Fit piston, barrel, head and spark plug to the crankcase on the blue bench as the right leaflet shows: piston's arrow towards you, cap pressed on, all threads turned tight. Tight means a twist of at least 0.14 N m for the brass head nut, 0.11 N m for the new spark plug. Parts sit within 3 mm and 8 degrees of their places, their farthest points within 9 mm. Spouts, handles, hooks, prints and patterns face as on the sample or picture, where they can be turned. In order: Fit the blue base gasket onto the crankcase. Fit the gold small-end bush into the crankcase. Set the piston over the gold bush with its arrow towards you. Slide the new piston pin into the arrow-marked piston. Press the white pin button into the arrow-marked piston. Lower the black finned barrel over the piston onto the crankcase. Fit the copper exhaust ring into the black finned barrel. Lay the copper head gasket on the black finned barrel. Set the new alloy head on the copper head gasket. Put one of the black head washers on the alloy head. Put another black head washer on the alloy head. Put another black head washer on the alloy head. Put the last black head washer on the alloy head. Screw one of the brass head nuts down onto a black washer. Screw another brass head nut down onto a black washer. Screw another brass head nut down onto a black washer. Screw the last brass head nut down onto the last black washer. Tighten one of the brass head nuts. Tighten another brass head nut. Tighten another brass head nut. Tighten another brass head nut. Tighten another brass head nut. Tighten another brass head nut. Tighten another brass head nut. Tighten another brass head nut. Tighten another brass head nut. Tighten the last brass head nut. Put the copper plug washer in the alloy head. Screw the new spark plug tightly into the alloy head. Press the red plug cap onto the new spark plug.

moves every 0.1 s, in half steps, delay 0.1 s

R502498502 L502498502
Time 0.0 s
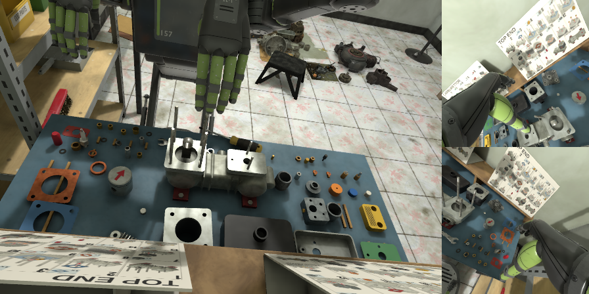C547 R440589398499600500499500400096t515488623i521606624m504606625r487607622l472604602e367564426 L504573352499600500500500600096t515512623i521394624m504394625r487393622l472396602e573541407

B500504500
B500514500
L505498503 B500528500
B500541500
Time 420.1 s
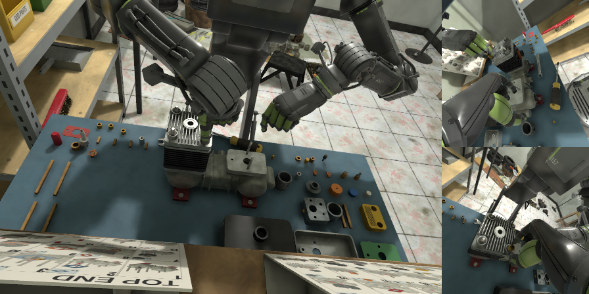C547 R510607358501600501523499597010t515529624i515565625m507544574r490540566l478539559e459556388 L556620380500600501595500531039t515490624i515416625m507457574r490460566l479461560e640598420

hold
Ri500499500
Rt500503500i500495500
hold
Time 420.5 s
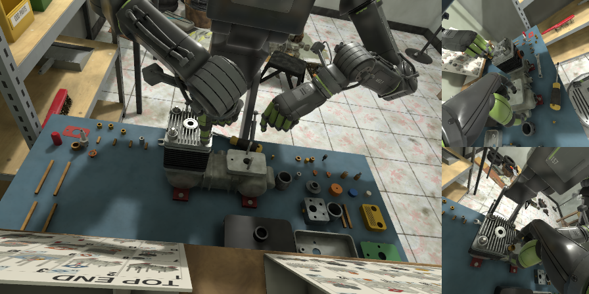C547 R510607358501600500523499597010t515529624i515564625m507544574r490540566l478539559e459556388 L556620380500600501595499531039t515490624i515416625m507457574r490460566l479461560e640598420

Rt500503501i501495500
Rt500503500i501495500
Rt500504500i500499500
Rt500505500
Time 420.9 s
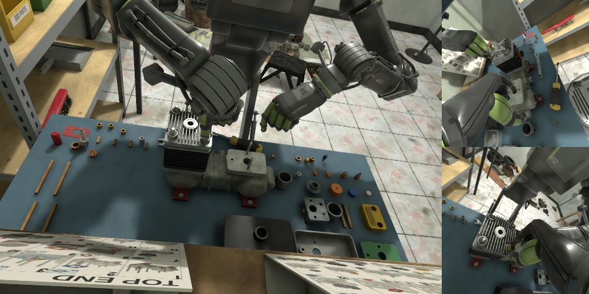C547 R510607358501600500523500597003t515533624i516559626m507544574r490540566l478539559e459556388 L556620380500600501595500531039t515490624i515416625m507457574r490460566l479461560e640598420

Rt500501500i500496499
R498498502500506500500t500506498i501489497m500500499r500500499
R498498502500542500500t501512495i503483494m500500497r500500497l501500497
R498500502500582500500t501516494i503481493
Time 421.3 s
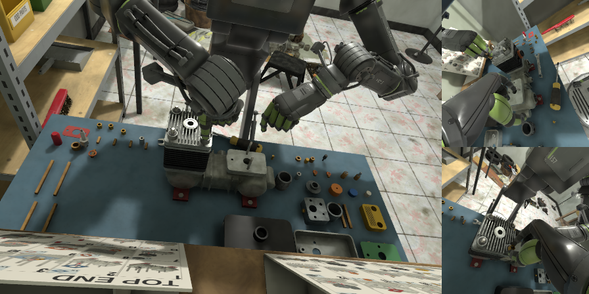C547 R510607358500600500536500593001t515534624i516558626m507544573r490540565l479539558e456557389 L556620380500600501595500531039t515490624i515416625m507457574r490460566l479461560e640598420

R498498500500600500500m500500497r500500497e418504539
R496498501500604498500m500500497r500500497l501500498
R496498501498604498500t502516495m500500497l500500498
R498498502500604500500m500500497r500500497l500500498e423490554
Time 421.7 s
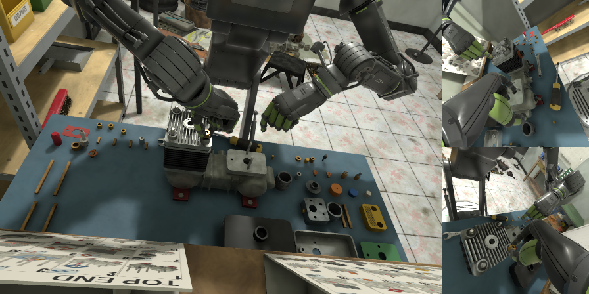C547 R510607358500600500590500543001t514535624i516557626m507544569r490540561l479540555e438558398 L556620380500600501595500531039t515490624i515416625m507457574r490460566l479461560e640598420

R498498502500602500500t503515495m500500497l500500498
R498498502500600498500m500500497r500501497l500501498e444472548
R496498503500590498500
R496498503500578498500m500500497r500501498l500501498e478466523
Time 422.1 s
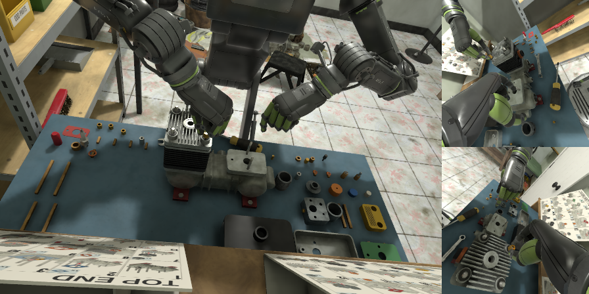C547 R510607358500600500598500479001t515535624i516557626m507544566r490541558l479540553e428554406 L556620380500600501595499531039t515490624i515416625m507457574r490460566l479461560e640598420

R499498504500572500500
R499500506500572500500e495506505
R499500506500574500500m500501499r499501499l500501499e500538500 Le500502498
R499500504500578500500e509554492
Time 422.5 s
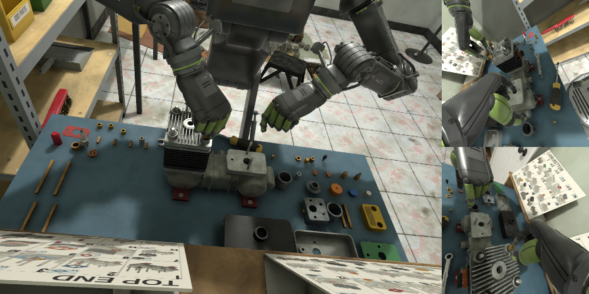C547 R509607358500600501567500426001t515535624i516558626m507545563r490542557l478541551e424552409 L556620380500600501595499531039t515490624i515416625m507457574r490460566l479461560e640598420

R499500504500590502500
R499500504500600502500
R501500504498604502500
R501498506498592502500e569506446
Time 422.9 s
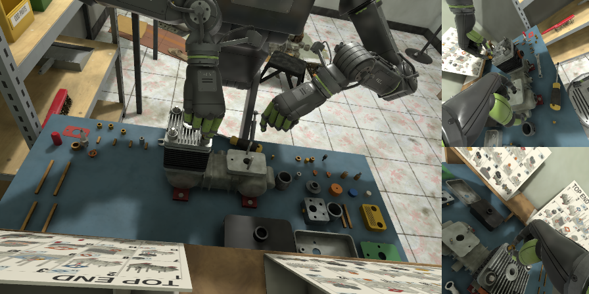C547 R509607357501600500502500400001t515535624i516558626m507545563r490542556l478542551e433559402 L556620380500600501595499531039t515490624i515416625m507457574r490460566l479461560e640598420

R501498504498552502500
R501498504500518502500
hold
R501498504500500500500
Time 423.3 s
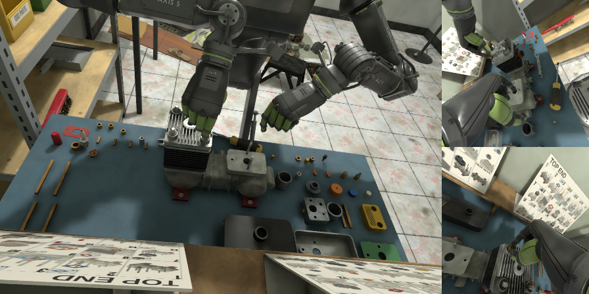C547 R509607358500600500478500402001t515535624i516557626m507545563r490542556l478542551e438559398 L556620380500600501595499531039t515490624i515416625m507457574r490460566l479461560e640598420

Rt501510497i502488496r500501500
Rt500502499i500497499r500501500
R501500504500486500500t500498500i500501500r500499500
R500500502500446500500t500496500i500503500r500499500
R498498502500412500500t500494500i499507499m500500501r500499501l500500501e440488548
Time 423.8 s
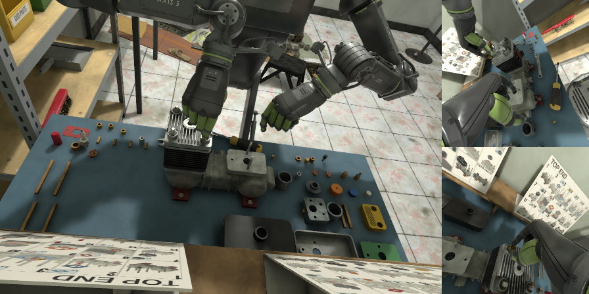C547 R509608358500600500488500401004t515533624i516560626m507545563r490542556l478542551e435558400 L556620380500600501595500531039t515490624i515416625m507457574r490460566l479461560e640598420

R496496503500400500500m500498504r500499504l500498504
R498496502500400500500t500498500m500497505l501497504e455474541
R500498500500412498500i500501500m499500505r500499507l500499504e472454524
R500496498500422498500i500499500m500500504l501500502e488450513 Le500500498
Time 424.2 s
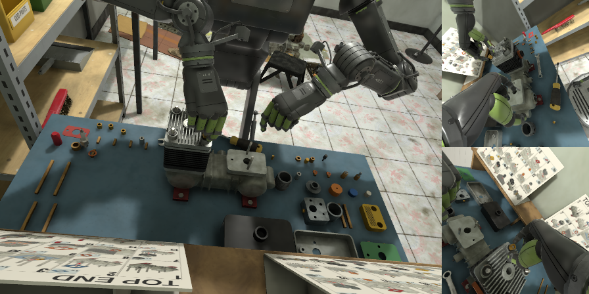C547 R509608358499600500557501418011t515529624i515566625m507543567r490541560l478539554e425552409 L555620381500600501595499531039t515490624i515416625m507457574r490460566l479461560e640597420

R500496498500428498500r500500504l501500502
R500494498500430498500m500500502r500500502
R500496500498430498500m500500502l500500502e513506485 Le500500500
R500498502498426500500m499500502l500500502
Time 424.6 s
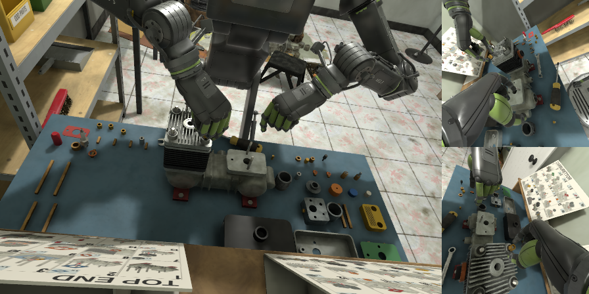C547 R509607358500600501589501454011t515529624i515565625m507543570r490540565l479539557e425550409 L556620380500600501595499531039t515490624i515416625m507457574r490460566l479461560e640598420

R501498504500416500500m500500502
R503498504500406500500m500500502l500500501
R502498502500400500500l500500501e563518449
R502498502500396500500m500501501
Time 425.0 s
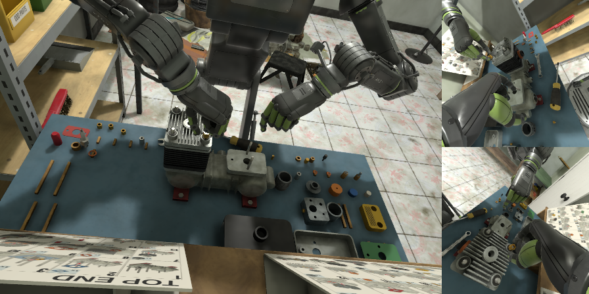C547 R509607358500600500597500524010t515529624i515565625m507543573r490540566l478539559e435555400 L555620380500600501595499531039t515490624i515416625m507457574r490460566l479461560e640598420

R503498504500394500500
R503500504498394500500e592498449
R501498504498394500500
R499496504498402502500
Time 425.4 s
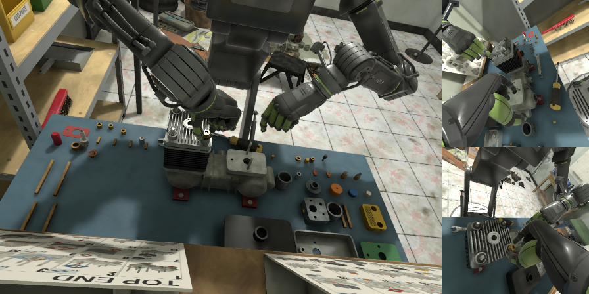C547 R510607358502600500559499581011t515529624i515565625m507544574r490540566l478539559e449555391 L556620380500600501595499531039t515490624i515416625m507457574r490460566l479461560e640598420

R498498502498440502500
R498498500498478502500
hold
hold
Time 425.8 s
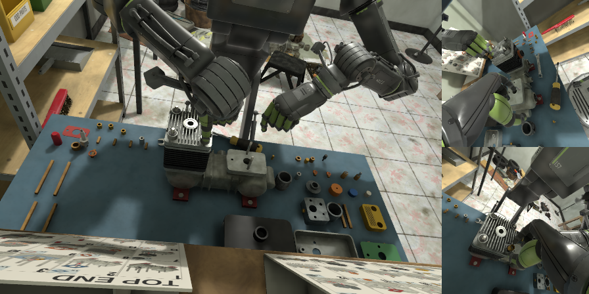C547 R510607358501600500516499599011t515529624i515565625m507544574r490540566l478539559e460555387 L556620380500600501595500531039t515490624i515416625m507457574r490460566l479461560e640598420

hold
hold
Rt500504500i500496500
hold
Ri500495500
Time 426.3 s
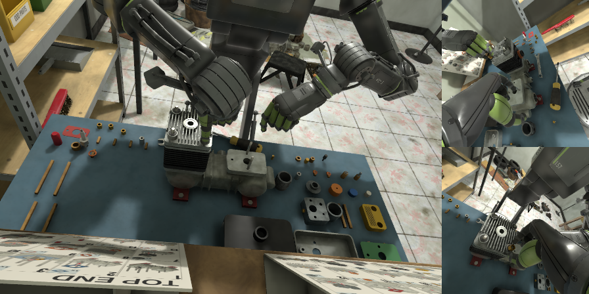C547 R510607358501600500516500599008t515531624i515563625m507544574r490540566l478539559e460555387 L556620380500600501595500531039t515490624i515416625m507457574r490460566l479461560e640598420

Rt500503500i500495500
Rt500503500i500495500
Rt500503501i500499500
Rt501500500i500497499
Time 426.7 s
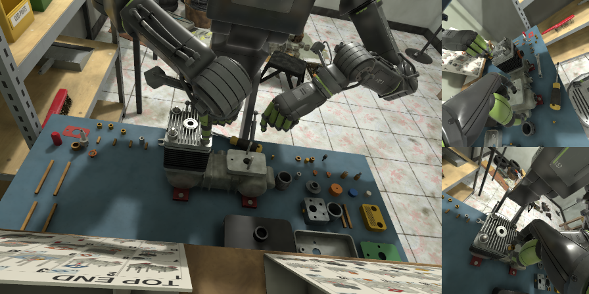C547 R510607358501600500516500599003t515534624i516560626m507544574r490540566l478539559e460555387 L556620380500600501595500531039t515490624i515416625m507457574r490460566l479461560e640598420

R498500502500508500500t501506498i502491497m500500499r500500499l501500499
R498500502500544500500t501512495i502485494m500500497r500500497l501500497e469498510
R498498502500584500500t501516494i503482493
R498498500500602500500m500500497r500500497l501500497
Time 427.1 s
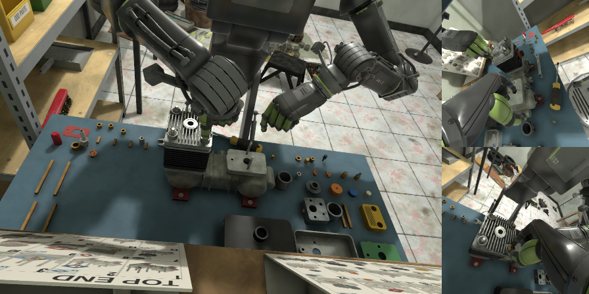C547 R510607358500600500538500593001t515535624i516558625m507544572r490540564l479539557e453555390 L556620380500600501595500531039t515490624i515416625m507457574r490460566l479461560e640598420

R498498500500606498500t502515495m500500497r500500497e411502546
R498498502500606498500m500500497l500500498
R498498502500606500500m500500497r500500497l500500498
R498498502500604500500e429480555
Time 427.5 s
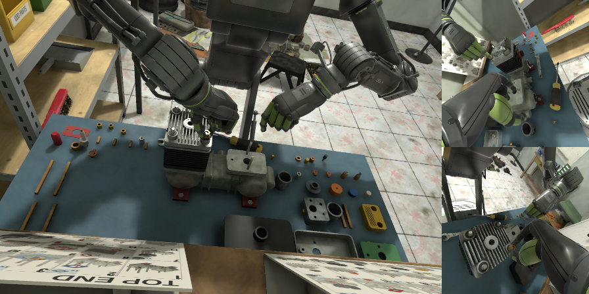C547 R510607358500600500588500547001t514535624i516557625m507544569r490540561l479539555e439555397 L556620380500600501595500531039t515490624i515416625m507457574r490460566l479461560e640598420

R498498502500602498500m500500497r500501497l500501498e444462548 Le498496498
R498498502500590498500
R498498502498576498500i503484494m500500497l500501498
R499498504498570498500e491464514
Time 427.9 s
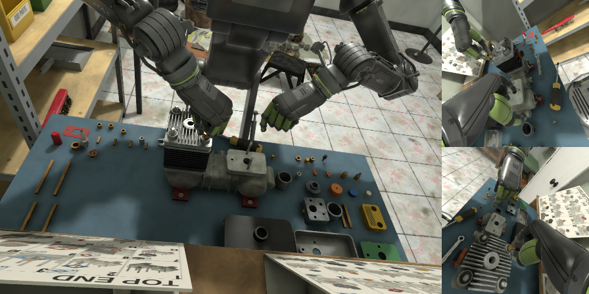C547 R510607358500600501595501469001t514535624i516557625m507544565r490540558l479540552e426547408 L556620380500600501595499531039t515490624i515416625m507457574r490460566l479461560e640597420

R499498504500568500500m500501498r500501499l500501499
R499498506502566500500e496508503
R501500506500566500500e499542496
R501500504500576500500t504515495r499502499e511558486 Le500500500
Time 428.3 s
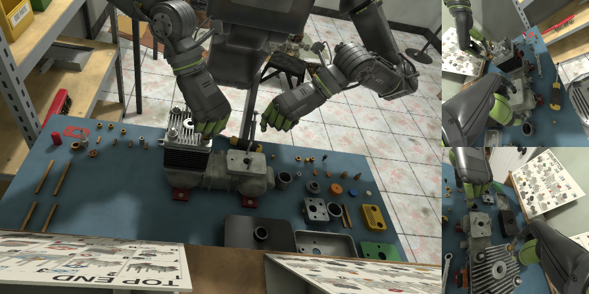C547 R509608358500600501572501431001t514535624i517558625m507545563r490541557l478541551e425545409 L556620380500600501595499531039t515490624i515416625m507457574r490460566l479461560e640597420

R499500504500592500500
R501500504500602502500
R501498504500606502500
R503498504498580502500
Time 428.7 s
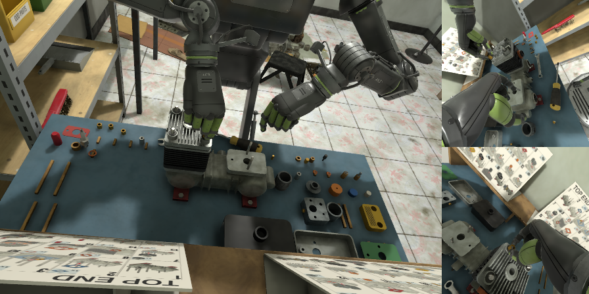C547 R509608358501600500504500400001t515535624i517558625m507545563r490543556l478542551e435554400 L555620380500600501595499531039t515490624i515416625m507457574r490460566l479461560e640597420

R503498504498536502500
R501498504
hold
hold
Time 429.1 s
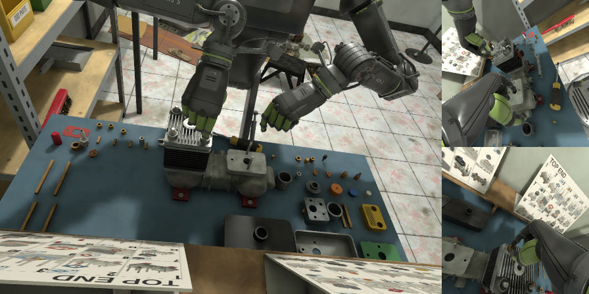C547 R509607358500600499478499402001t514535624i517558625m507545563r490543556l478542551e438555397 L556620380500600501595499531039t515490624i515416625m507457574r490460566l479461560e640597420

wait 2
R503500504
hold
Rt505515495
hold
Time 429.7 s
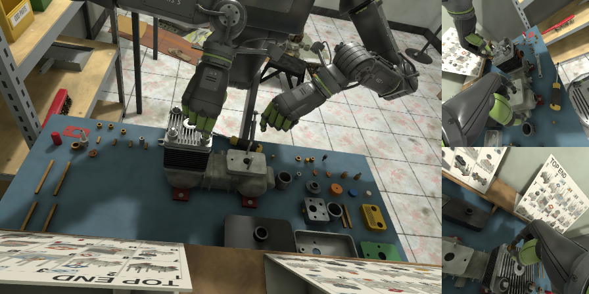C547 R509608358500600499479499402001t515535624i517558625m507545563r490543556l478542551e439555397 L555620380500600501595499531039t515490624i515416625m507457574r490460566l479461560e640597420

hold
Rt503511496i501489496
R503498504502494500500t501503499i500497499
R503500504502456500500t500499500i500501500
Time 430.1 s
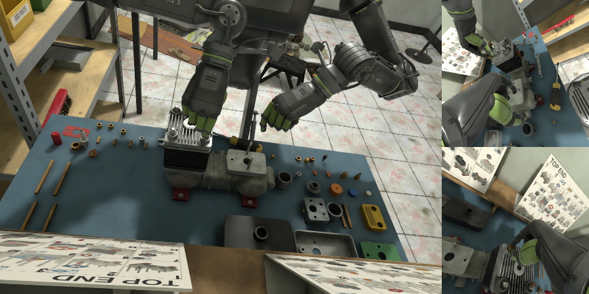C547 R509608358500600500480500402002t515535624i516559626m507545563r490543556l478542551e438555397 L555620380500600501595499531039t515490624i515416625m507457574r490460566l479461560e640597420

R503500504500414500500t500496500i500503500
R499498504500398500500t500495500i500504500e437488553
R496498503500398500500e452466544 Le500502500
R498496500500410498500t500499500e473446530
